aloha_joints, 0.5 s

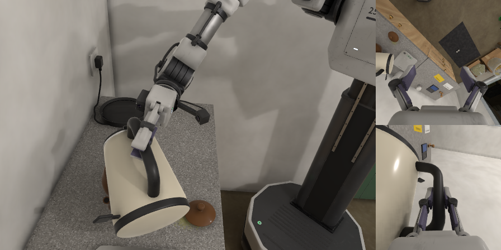R joints 111 3 69 -50 45 110, 852 -170 1111, 84 50 -22, 9 28 96, 22. L joints 135 0 54 0 -80 0, 681 248 1266, 0 0 -100, 0 100 0, 96. Torso joints 758. Camera 1092 173 1477, -58 -55 -60, -72 69 7
[2.348, 0.000, 0.947, 0.000, -1.397, -0.001, 1.00, 1.940, 0.059, 1.207, -0.877, 0.781, 1.912, 0.23, 0.758]

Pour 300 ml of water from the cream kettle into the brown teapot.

[2.353, 0.001, 0.956, 0.000, -1.392, -0.001, 1.00, 1.941, 0.114, 1.249, -0.853, 0.929, 1.935, 0.00, 0.759]
